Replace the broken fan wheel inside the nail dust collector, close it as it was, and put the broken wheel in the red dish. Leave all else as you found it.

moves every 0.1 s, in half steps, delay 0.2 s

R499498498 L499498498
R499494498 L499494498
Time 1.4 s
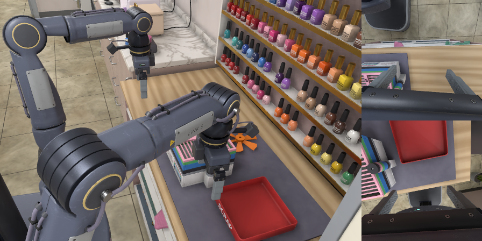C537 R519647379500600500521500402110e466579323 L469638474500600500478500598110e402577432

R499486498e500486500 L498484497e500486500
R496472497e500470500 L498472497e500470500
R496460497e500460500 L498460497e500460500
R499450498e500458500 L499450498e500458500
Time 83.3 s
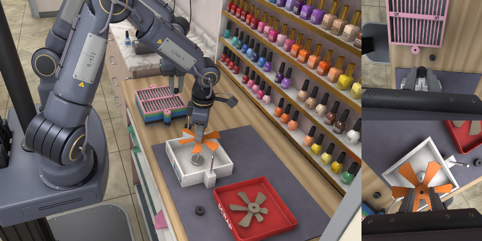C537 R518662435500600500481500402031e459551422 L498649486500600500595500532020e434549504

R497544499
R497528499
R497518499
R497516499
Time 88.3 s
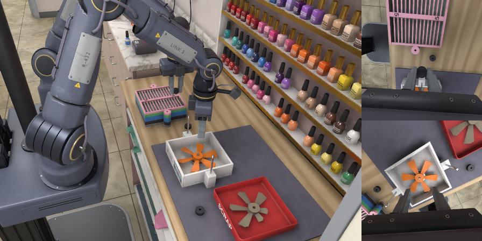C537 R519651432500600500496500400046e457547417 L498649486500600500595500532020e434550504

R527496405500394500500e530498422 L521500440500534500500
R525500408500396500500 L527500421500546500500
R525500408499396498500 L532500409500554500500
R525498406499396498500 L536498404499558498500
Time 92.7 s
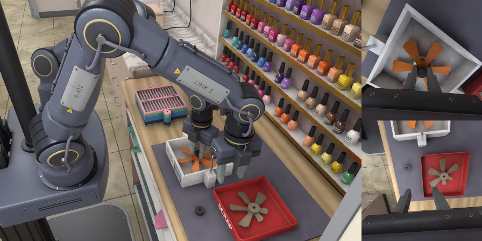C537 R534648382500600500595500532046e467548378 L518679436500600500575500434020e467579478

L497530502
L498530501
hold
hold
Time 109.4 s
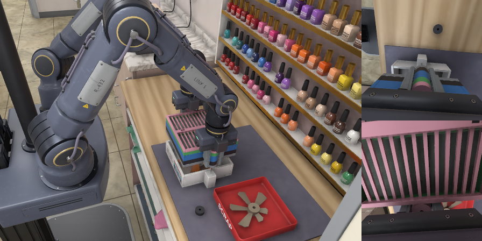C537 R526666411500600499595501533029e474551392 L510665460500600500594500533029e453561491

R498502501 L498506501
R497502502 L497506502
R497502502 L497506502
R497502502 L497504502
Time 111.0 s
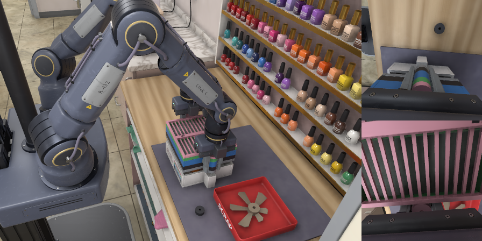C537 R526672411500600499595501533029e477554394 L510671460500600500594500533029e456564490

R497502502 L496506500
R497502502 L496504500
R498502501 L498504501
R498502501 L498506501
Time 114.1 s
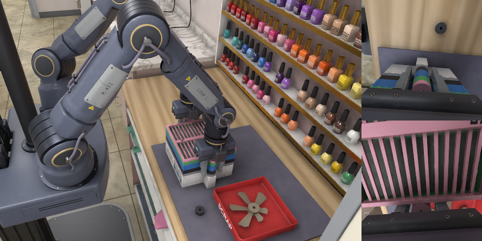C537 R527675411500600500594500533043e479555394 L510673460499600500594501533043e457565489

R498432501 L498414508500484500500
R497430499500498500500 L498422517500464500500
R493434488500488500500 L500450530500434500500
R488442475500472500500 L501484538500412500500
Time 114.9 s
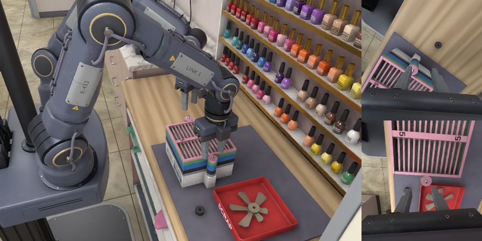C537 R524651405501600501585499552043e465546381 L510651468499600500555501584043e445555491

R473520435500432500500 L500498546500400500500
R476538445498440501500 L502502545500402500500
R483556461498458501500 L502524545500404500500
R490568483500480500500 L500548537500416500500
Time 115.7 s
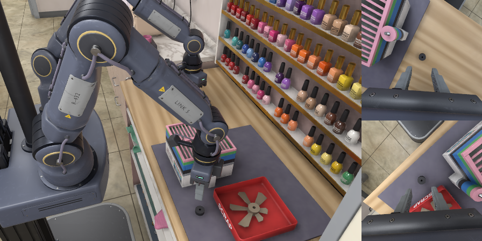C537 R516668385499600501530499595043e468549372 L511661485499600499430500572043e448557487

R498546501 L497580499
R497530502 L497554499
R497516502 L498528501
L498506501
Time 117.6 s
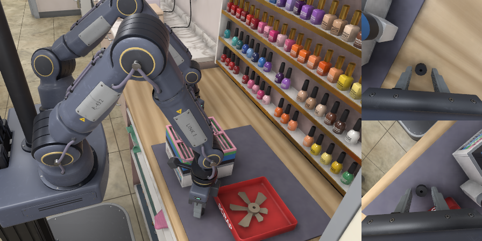C537 R517686385499600501530499595043e481558376 L511688486500600500429500570043e461569486

R498502501
hold
hold
R498498501500500500460 L498498501500500500460
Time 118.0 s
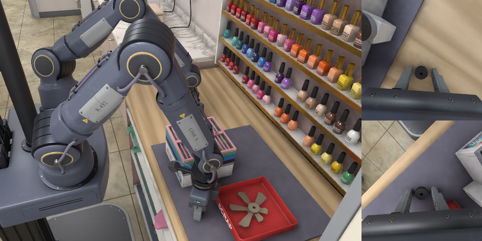C537 R517689385499600501530499595043e484559376 L511691486500600500429500570043e462571486

R498498501500500500460 L498498501500500500460
R498498501500500500460 L498500501500500500460
L498500501500500500460
R497498499500500500460
hold
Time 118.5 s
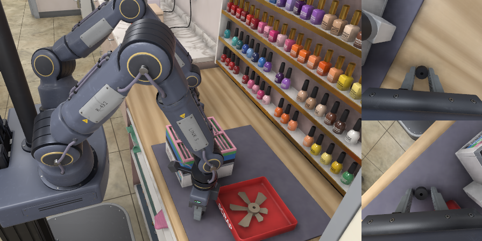C537 R517689385499600501530499595033e484560376 L511691486500600500429500570027e462571486

R498494501 L498494501
R498478501 L498474501
R498458501 L497448502
R497436502 L496420500
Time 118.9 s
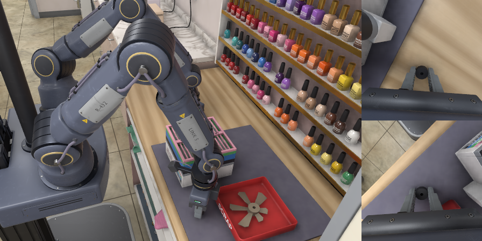C537 R517688385499600501530499595026e483559376 L511690486499600500429500570026e462571486

R497418502 L497398499
R498408501 L498388501
R498406501 L500390500
R498404501 L500390496500492500500
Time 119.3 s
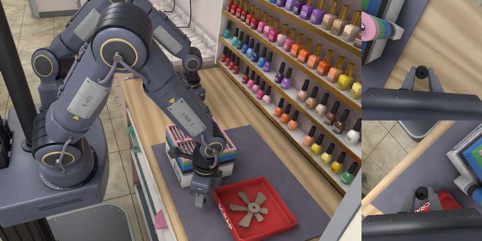C537 R517673385499600501530499595026e474552373 L511672486500600500429500570026e454562486

R500406504500498500500 L498394488500480500500
R505416522500494500500 L495418466500450500500
R512426542500490500500 L495446446500420500500
R521450562500486500500e505498522 L496474436500406500500
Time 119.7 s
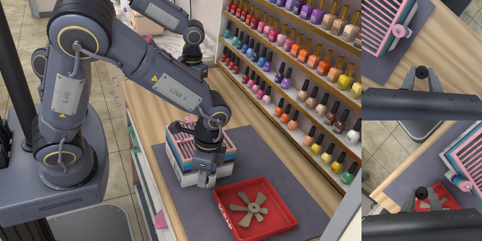C537 R517653386500600501529499596026e459545369 L511648484500600500421500561026e443553486

R527472577500482500500 L494492432500402500500
R527490581500480500500 L494498435500402500500
R523496574500482500500 L494498439500408500500
R517498559500486500500 L496500452499428498500
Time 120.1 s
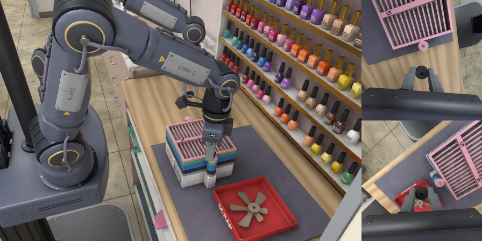C537 R522643400499600501518499598026e459545373 L510644470500600500400500495026e440551473

R511500540500492500500 L496500468499450498500e495508459
R504500523502496499500 L496500484500472500500e498506476
L497498495e501504493
Le502502499
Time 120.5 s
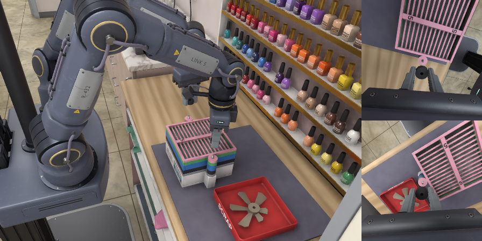C537 R526644411498600501509499600026e466547379 L510644460501600500414500449026e438552462

hold
R497500499 L497502502
R497516499 L497518502
R497534499 L498534501
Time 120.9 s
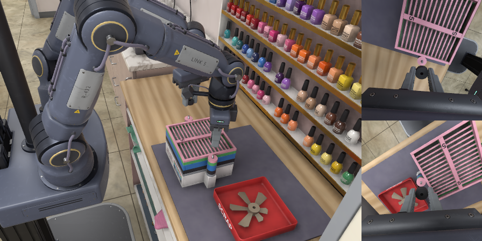C537 R526644412499600501508499600026e466547379 L510644460501600500415500447026e438553461

R498542501 L498542501
R496540500 L497540502
R496530500 L496532500
R497518499499494498500 L497520499499494498500
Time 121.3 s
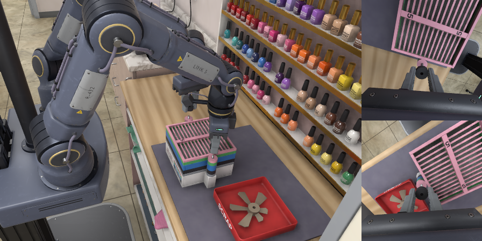C537 R526651412499600501508499600026e469548380 L510651460500600500415500447026e440555460

R498510501499460498500 L498512501500460500500
R498506501500430500500 L497506502500430500500
R497504499500434500500 L497502499500434500500
R498502501500452500500 L498502501500452500500
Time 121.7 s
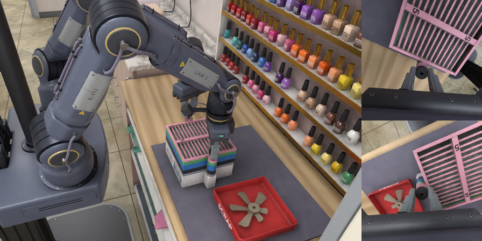C537 R526655412499600501488499599026e471550380 L510656460500600500427500431026e442557458

R497502502500460500500e519520460 L498502501500460500500
R497504502500460500500e533536427 L497502502500462500500
R497502499500466500500e532542425 L498502501502466499500
R498498501500482500500
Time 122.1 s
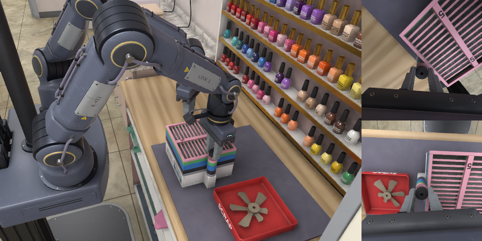C537 R526656411499600500452499588026e474552375 L510656460500600499458500409026e442558453

L497498502500494500500
hold
hold
R498504501 L498506501
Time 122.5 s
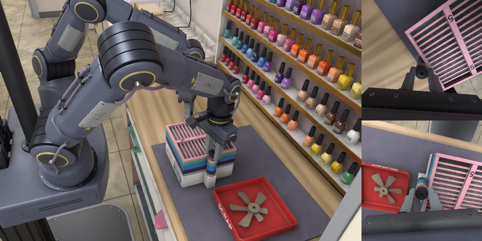C537 R526657411499600500442499581026e477557366 L510657460500600500469500405026e441559451

R498510501502508499500 L498510501500508500500
R498508501500544500500 L497508502500546500500
R497502502500584500500 L497502504499586498500
R497502502500604500500 L497502504500602500500
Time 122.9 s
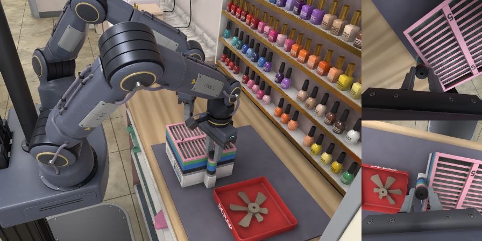C537 R526658411499600500448499585027e478557366 L510658460500600500463500407026e442560451

R497502502500608500500 L497502504500608500500
R498500501500610500500 L497502502500610500500
R498500501500610500500 L497502502500610500500
R498500501500610500500 L497502502500608500500
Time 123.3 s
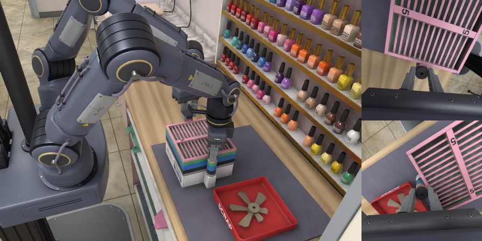C537 R526658411499600501520499598026e476555370 L510658460500600500409500458026e443557460

R498500501500610500500 L497502502500608500500
R499500503500610500500 L497502502498610501500
R498500501500610500500 L497502502498610501500
R498500501500610500500 L497502502500610500500
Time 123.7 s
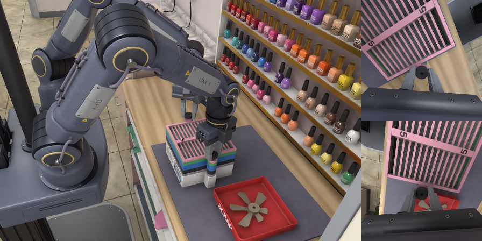C537 R526658412500600501584499554026e475553374 L510658460500600500407500536026e445556469

R498500501500608500500 L497502502500610500500
R498500501500606500500 L497502502500610500500
R498500501500608500500 L497502502500610500500
R498500501500608500500 L497502502500608500500
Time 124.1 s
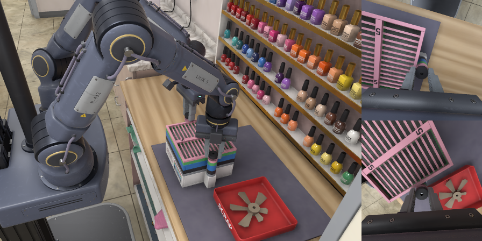C537 R526658412501600501597499476026e473551379 L510658460500600500462500592026e447556477

R498500501500610500500 L497502502500610500500
R498500501500608500500 L497502502501610502500
R498500501500608500500 L497502502501610502500
R498500501500606500500 L497502502498606501500
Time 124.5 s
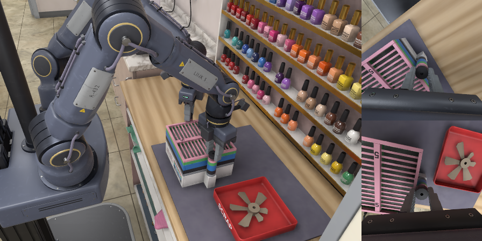C537 R527658412501600500548499412026e472550384 L510658460500600500541500591026e449557485

R498500501500608500500 L497502502500608500500
R497500499500608500500 L497502502500610500500
R497500499500608500500 L497502502500610500500
R497500499500608500500 L497502502500610500500
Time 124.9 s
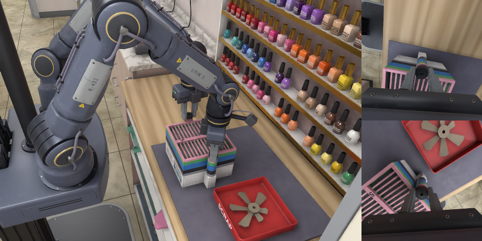C537 R527658411501600499471499404026e470549390 L510658460500600501594500535026e451560492

R497500499500606500500 L497502502501606502500
R497500499500606500500 L497502502500606500500
R497500499500606500500 L497502502500608500500
R498500501500606500500 L497502502501608502500
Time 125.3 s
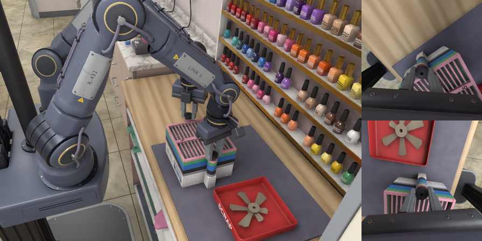C537 R526658411500600499411499455026e469548397 L510658460500600501590500455026e453563499

R497500502500606500500 L497502502500606500500
R497500502500608500500 L497502502500610500500
R497500502500608500500 L497502502501610502500
R497500502500606500500 L497502502500608500500
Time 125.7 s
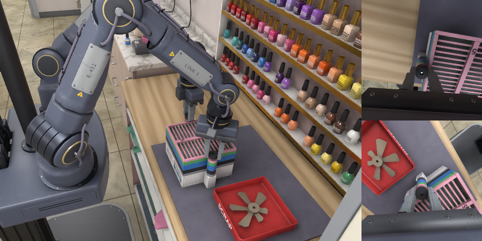C537 R526658411499600500406499533026e467549405 L510658460501600501530500405026e454566505

R497500502500598500500 L497502502500600500500
R498500501500560500500 L497502502501562502500
R498500501500524500500
L497502502500504500500
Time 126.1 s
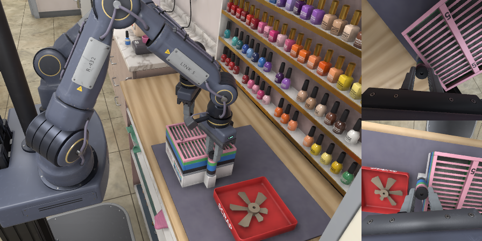C537 R526658411499600500453499588026e465551414 L510658460501600500457500410026e456571510

hold
hold
L498498501
hold
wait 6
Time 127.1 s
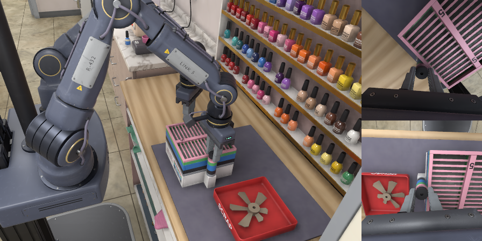C537 R526658411499600500457499590026e465551416 L510658460501600500453500411026e456572511

R498500501500500500510 L498498501500500500510
R498500501500500500508 L498498501500500500509
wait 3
R497498499500472500500 L497500499500472500500
R497498499500428500500 L496502500500428500500
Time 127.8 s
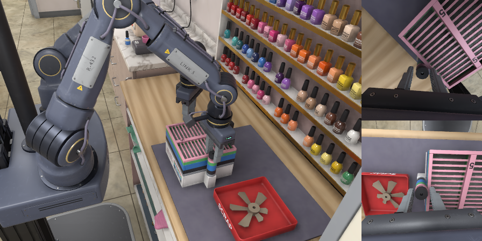C537 R526658412499600500457499590034e465551416 L510658460501600500454500411036e456572511

R497498499500402500500 L496500497500402500500
R497498499500394500500 L497498499500394500500
R499498498500394500500 L498498501500394500500
R499498498500392500500 L498500501500392500500
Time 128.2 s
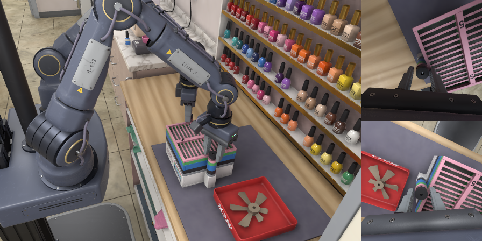C537 R526658412499600500422499562034e466550410 L510658460501600500497500400035e455569508

R497498499500392500500 L498498501500394500500
R497500499500392500500 L498498501500392500500
R498498501500396500500 L497498499501394502500
R498498501500394500500 L497498499501392502500
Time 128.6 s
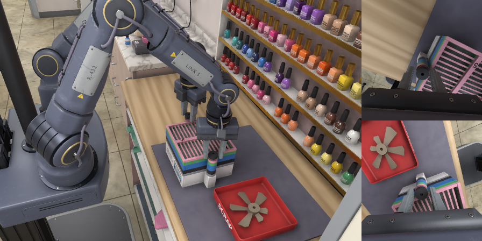C537 R526658411499600499401499486034e468548401 L510658460500600500570500428035e453565502

R498498501500392500500 L497498499502392499500
R498498501500392500500 L498498501502392499500
R498498501500394500500 L498498501500394500500
R498500501501392502500 L498500501500392500500
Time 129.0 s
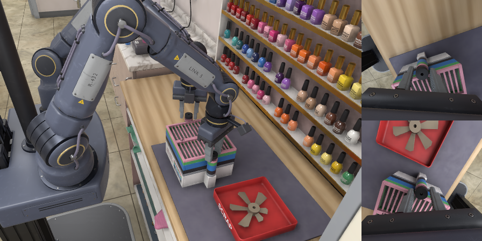C537 R526658411500600498442499419034e469548393 L510658460500600501600500501035e452561496

R497498499501396502500 L497500499500396500500
R497498499500392500500 L497498499500392500500
R498498501500392500500 L497498499500392500500
R498498501500394500500 L498498501500396500500
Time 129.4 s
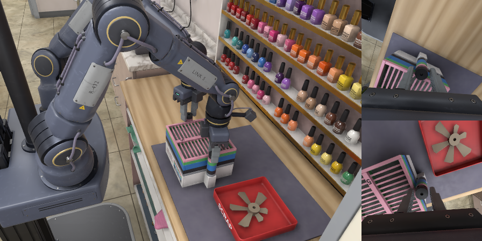C537 R526658411501600500517499401034e471549386 L510658460499600500569500572035e450559489

R498498501500394500500 L498500501500394500500
R497498502500392500500 L497498502500392500500
R498498501502392499500 L496498500500392500500
R498498501502392499500 L498498501500392500500
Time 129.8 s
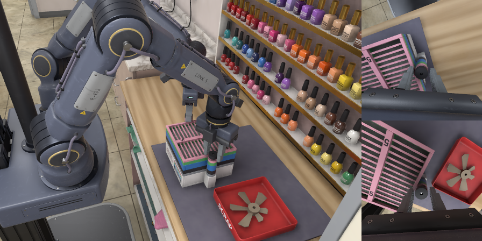C537 R526658411501600500583500444034e472550381 L510658460499600499496501600035e448557482

R497500499500392500500 L498498501500392500500
R497498502499392498500 L498498501500392500500
R497498502499392498500 L497498499500392500500
R498498501500392500500 L498500501500394500500
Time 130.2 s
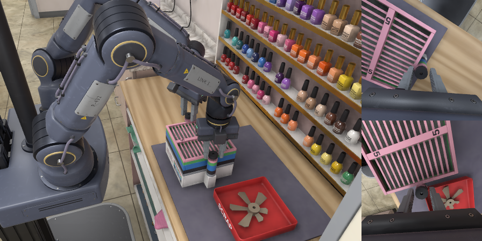C537 R526658411500600501598500521034e474552375 L510658460500600499425501566035e446556475

R498498501500394500500 L498500501500394500500
R498498501500394500500 L498498501502394499500
R497498502500392500500 L497498502502392499500
R498498501500394500500 L498498501500394500500
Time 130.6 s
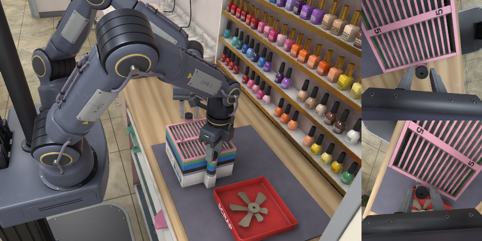C537 R526658411500600501552499585034e476554371 L510658460500600499400500491035e444556466

R498498501500394500500 L498498501500394500500
R498500501500396500500 L498498501500396500500
R497498502502422499500 L497498502500422500500
R497498502500464500500 L498498501500464500500
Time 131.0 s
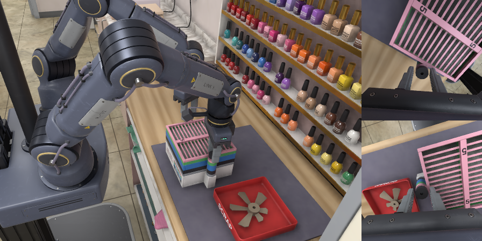C537 R526658411499600500474500597034e478557367 L510658460501600500438500422035e443558456

hold
R498498501500500500500
hold
hold
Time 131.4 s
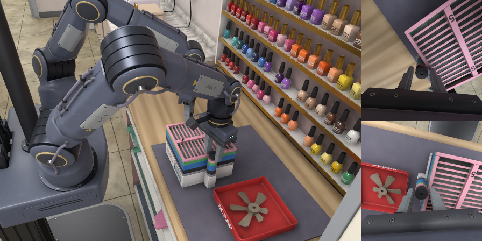C537 R526658412499600500442499581034e479558365 L510658460500600500469500405035e442559452

hold
R498498501500500500465 L497498502500500500465
hold
hold
hold
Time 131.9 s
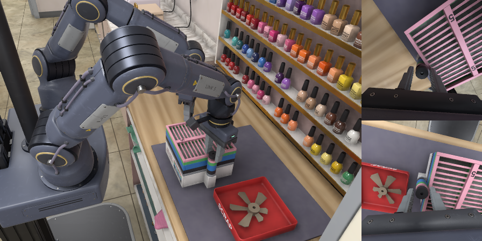C537 R526658411498600500442499581034e479558365 L510658460500600500469500405035e442559452

hold
hold
R498498501500510500500 L499500503499510498500
R498498501499550498500 L499500503499548498500
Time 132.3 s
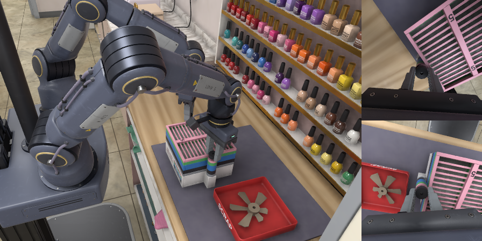C537 R526658411498600500442499581026e479558365 L510658460500600500469500405027e442559452

R498498501499588498500 L498500501500588500500
R498498501500602500500 L498500501500604500500
R498498501500606500500 L498500501499608498500
R498498501500610500500 L498500501500608500500
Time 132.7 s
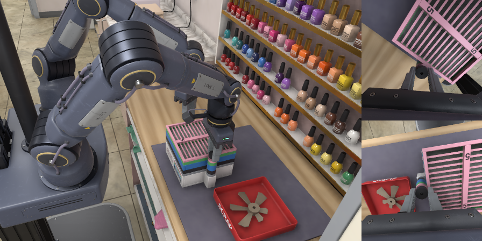C537 R526658411499600501482499598026e478557367 L510658460500600500431500427027e443558456

R498498501500608500500 L498500501500608500500
R498498501500608500500 L497500502498608501500
R498498501500608500500 L497500502498608501500
R498498501498608501500 L497500502498608501500
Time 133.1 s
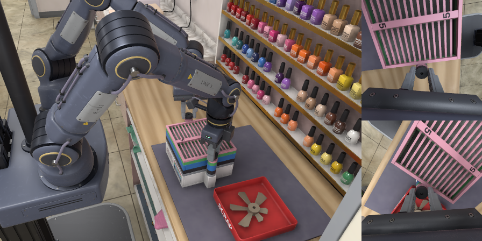C537 R526658411500600502559499581026e476555371 L510658460500600500400500500027e444556466

R498498501498608501500 L497500502498608501500
R498498501500606500500 L497500502498606501500
R498498501500606500500 L497500502498606501500
R498498501500610500500 L497500502498608501500
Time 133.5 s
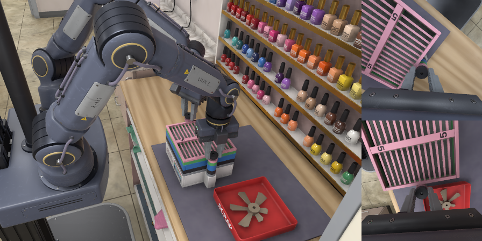C537 R526658411501600501599499514026e474552375 L510658460500600500430500572027e446556475

R498498501500606500500 L497500502498606501500
R498498501500606500500 L497500502500606500500
R498498501500608500500 L497500502500606500500
R498498501500608500500 L497500502498608501500
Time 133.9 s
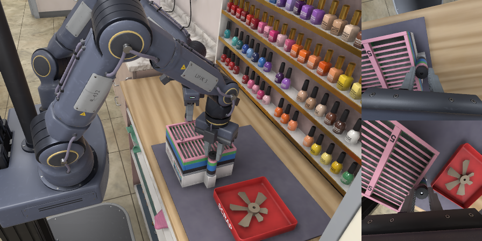C537 R526658411501600500578499438026e472550380 L510658460500600500504500600027e448557483

R498498501500608500500e494496535 L497500502500608500500
R498498501500608500500 L497500502500608500500
R498498501500608500500 L497500502501606502500
R498498501500606500500 L497500502501606502500
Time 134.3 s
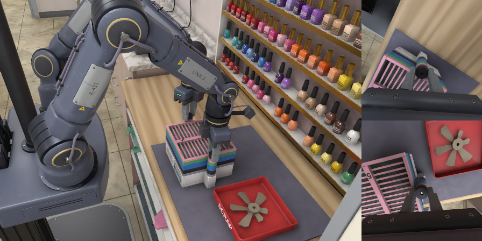C537 R526658411501600499509499400026e471549386 L510658460500600500575500566027e450559490

R498498501500604500500 L497500502500606500500
R498500501500606500500 L497500502498608501500
R498500501500608500500 L497500502501606502500
R497500499500608500500 L497500502500608500500
